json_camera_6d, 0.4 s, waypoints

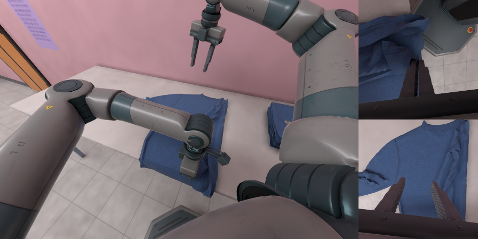R 97 -262 586, -9 59 80, 81 51 -28, 60. L 40 221 477, -3 74 67, -35 62 -70, 4. Base. Head -24 46. Camera 1343, 0 -69 -72
{"right": {"position": [0.097, -0.262, 0.586], "rotation": [0.573, -0.624, 0.532, 0.814, 0.508, -0.281], "gripper": 0.060}, "left": {"position": [0.040, 0.221, 0.477], "rotation": [0.935, 0.259, -0.240, -0.352, 0.616, -0.705], "gripper": 0.004}, "base": [0.000, 0.000, 0.000], "head": [-0.421, 0.798]}

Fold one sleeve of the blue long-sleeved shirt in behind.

{"right": {"position": [0.096, -0.262, 0.585], "rotation": [0.573, -0.624, 0.531, 0.814, 0.509, -0.280], "gripper": 0.059}, "left": {"position": [0.040, 0.226, 0.481], "rotation": [0.938, 0.252, -0.236, -0.344, 0.617, -0.707], "gripper": 0.006}, "base": [0.000, 0.000, 0.000], "head": [-0.420, 0.798]}
